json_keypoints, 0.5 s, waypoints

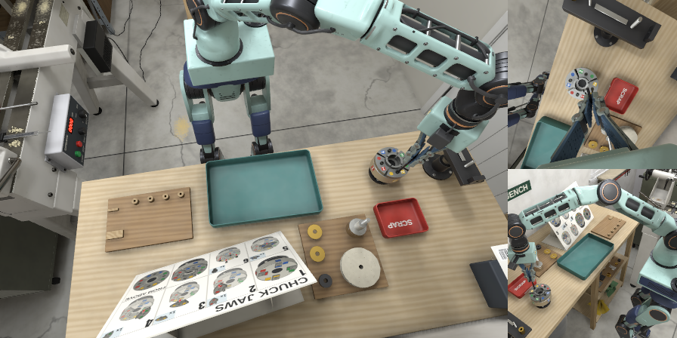R 494 448 172, 1 0 -100, 78 63 0, 4. Base. Camera 740 9 809, -41 5 -91, 16 99 -2
{"arm": {"points": [493.1, 448.5, 292.1, 484.8, 440.6, 172.0, 503.2, 455.4, 172.1]}, "base": [0.0, 0.0, 0.000]}

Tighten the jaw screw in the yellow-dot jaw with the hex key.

{"arm": {"points": [493.2, 448.3, 287.3, 485.9, 442.0, 167.3, 502.7, 452.8, 167.4]}, "base": [0.0, -0.1, 0.000]}
